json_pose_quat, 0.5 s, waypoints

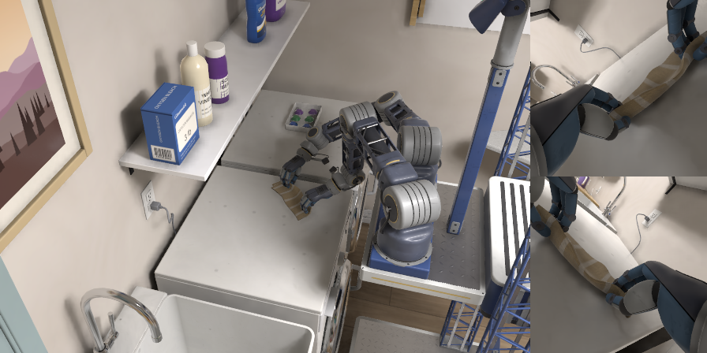R 643 -319 16, 10 37 -92, 61 71 35, 1, tips 13 34 102, 18 47 104, 3 49 104, -11 47 102. L 548 -216 15, 34 7 -94, -73 -61 -31, 3, tips 14 -35 101, 18 -49 103, 3 -52 104, -11 -52 102. Camera 259 1223 1377, 23 -73 -64, -96 -29 -1
{"right": {"position": [0.643, -0.319, 0.016], "rotation": [0.016, -0.325, -0.925, -0.196], "gripper": 0.001, "thumb": [0.013, 0.034, 0.102], "index": [0.018, 0.047, 0.104], "middle": [0.003, 0.049, 0.104], "ring": [-0.011, 0.047, 0.102]}, "left": {"position": [0.548, -0.216, 0.015], "rotation": [0.109, -0.886, 0.428, -0.140], "gripper": 0.003, "thumb": [0.014, -0.035, 0.101], "index": [0.018, -0.049, 0.103], "middle": [0.003, -0.052, 0.104], "ring": [-0.011, -0.052, 0.102]}}

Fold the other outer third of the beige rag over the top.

{"right": {"position": [0.643, -0.319, 0.015], "gripper": 0.000, "thumb": [0.015, 0.049, 0.097], "index": [0.017, 0.039, 0.101], "middle": [0.003, 0.045, 0.103], "ring": [-0.011, 0.044, 0.102]}, "left": {"position": [0.549, -0.215, 0.015], "gripper": 0.000, "thumb": [0.015, -0.046, 0.097], "index": [0.017, -0.040, 0.101], "middle": [0.004, -0.045, 0.102], "ring": [-0.011, -0.046, 0.103]}}
